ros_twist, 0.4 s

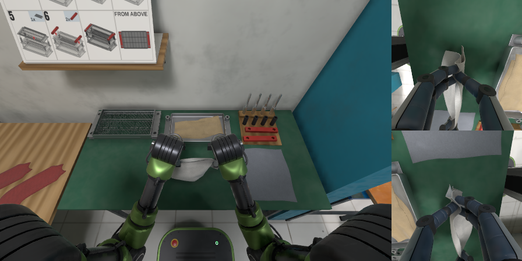R 412 -89 911, -2 0 -100, -100 1 2, 0, tips 0 -6 146, 12 5 148, -12 5 147. L 414 79 912, -1 0 -100, 100 -1 -1, 0, tips 0 4 146, 12 -6 147, -12 -5 148. Base. Head 0 55. Camera 104 0 1573, 57 0 -82, 0 -100 0

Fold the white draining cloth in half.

right_twist: {linear: {x: 0.057, y: -0.002, z: -0.054}, angular: {x: 0.00, y: 0.04, z: 0.00}}
right_gripper: {position: 0.001}
right_thumb: {thumb_x: 0.000, thumb_y: 0.000, thumb_z: 0.000}
right_index: {index_x: 0.000, index_y: 0.000, index_z: 0.000}
right_middle: {middle_x: 0.000, middle_y: 0.000, middle_z: 0.000}
left_twist: {linear: {x: 0.061, y: 0.000, z: -0.052}, angular: {x: 0.00, y: 0.04, z: 0.00}}
left_gripper: {position: 0.000}
left_thumb: {thumb_x: 0.000, thumb_y: 0.000, thumb_z: 0.000}
left_index: {index_x: 0.000, index_y: 0.000, index_z: 0.000}
left_middle: {middle_x: 0.000, middle_y: 0.000, middle_z: 0.000}
cmd_vel: {linear: {x: 0.000, y: 0.000}, angular: {z: 0.000}}
head: {pan: 0.00, tilt: 0.00}
